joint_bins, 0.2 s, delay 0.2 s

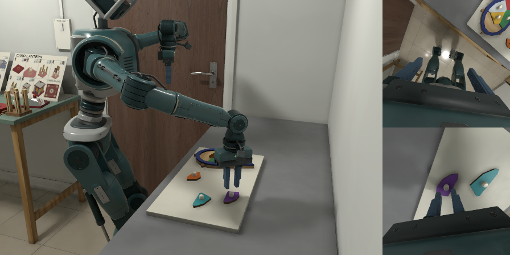R joints 79 61 -99 73 -90 71 84, 493 -452 64, 0 0 -100, -95 -31 0, 24. L joints 103 27 -80 127 -71 96 -78, 283 57 301, 0 0 -100, 0 -100 0, 110. Torso joints 431. Base. Camera 319 -1470 607, 4 94 -33, 100 -4 2

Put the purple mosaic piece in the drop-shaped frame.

128 128 128 128 128 128 128 55 128 128 128 128 128 128 128 255 128 128 128 128
